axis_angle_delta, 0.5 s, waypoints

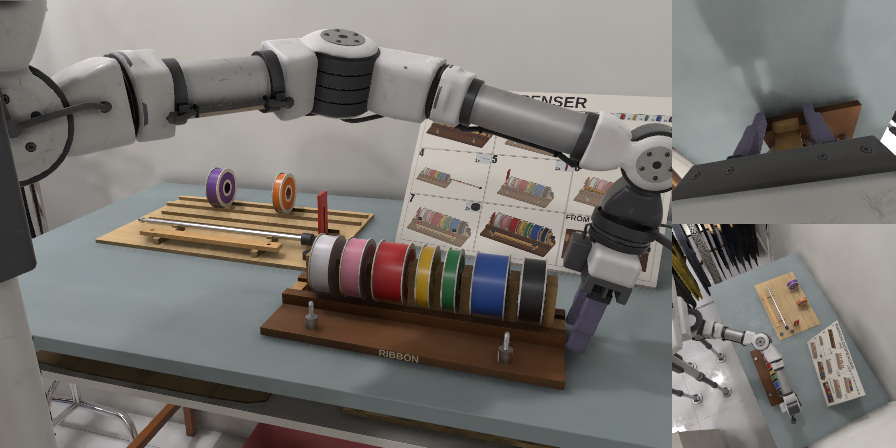R 617 -469 25, -2 22 -97, -99 -13 -1, 52. Base. Camera -62 -500 383, 83 45 -33, 47 -88 -2

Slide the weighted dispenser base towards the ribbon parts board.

position: -0.1 1.2 0.0; rotation: 0.26 0.28 0.92 0.1
base: 0.0 0.0 0.0
